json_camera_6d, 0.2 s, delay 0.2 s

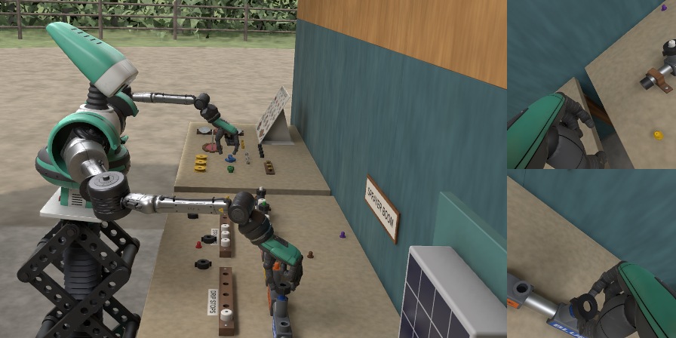R 70 272 1405, -4 96 29, 100 4 1, 18, tips 15 24 124, 16 69 125, 6 45 63, -10 43 56, -22 42 51. L -102 -69 2376, -4 96 28, -100 -2 -5, 23, tips 15 -20 124, 15 -73 125, 7 -43 74, -10 -40 66, -21 -39 60. Base. Camera 1632, 4 -96 -28
{"right": {"position": [0.070, 0.272, 1.405], "rotation": [0.002, -0.286, 0.958, 0.999, 0.041, 0.010], "gripper": 0.018, "thumb": [0.015, 0.024, 0.124], "index": [0.016, 0.069, 0.125], "middle": [0.006, 0.045, 0.063], "ring": [-0.010, 0.043, 0.056], "little": [-0.022, 0.042, 0.051]}, "left": {"position": [-0.102, -0.069, 2.376], "rotation": [0.045, 0.285, -0.957, -0.998, -0.021, -0.053], "gripper": 0.023, "thumb": [0.015, -0.020, 0.124], "index": [0.015, -0.073, 0.125], "middle": [0.007, -0.043, 0.074], "ring": [-0.010, -0.040, 0.066], "little": [-0.021, -0.039, 0.060]}, "base": [0.000, 0.000, 0.000]}

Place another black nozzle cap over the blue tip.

{"right": {"position": [0.069, 0.281, 1.408], "rotation": [0.002, -0.286, 0.958, 0.999, 0.042, 0.011], "gripper": 0.003, "thumb": [0.016, 0.042, 0.120], "index": [0.017, 0.052, 0.120], "middle": [0.006, 0.044, 0.063], "ring": [-0.010, 0.044, 0.056], "little": [-0.021, 0.041, 0.052]}, "left": {"position": [-0.102, -0.069, 2.376], "rotation": [0.045, 0.285, -0.957, -0.998, -0.021, -0.053], "gripper": 0.023, "thumb": [0.015, -0.020, 0.124], "index": [0.015, -0.073, 0.125], "middle": [0.007, -0.043, 0.074], "ring": [-0.010, -0.039, 0.065], "little": [-0.022, -0.039, 0.059]}, "base": [0.000, 0.000, 0.000]}
